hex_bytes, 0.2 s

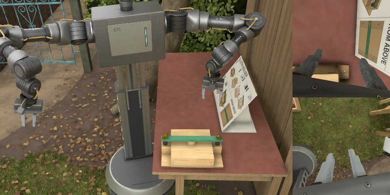R -569 835 975, -26 96 -5, -95 -27 -19, 31. L 313 982 1303, 0 100 -1, 95 0 -32, 79. Base. Camera 1968, -3 59 80, 100 5 0

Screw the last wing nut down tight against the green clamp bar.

done
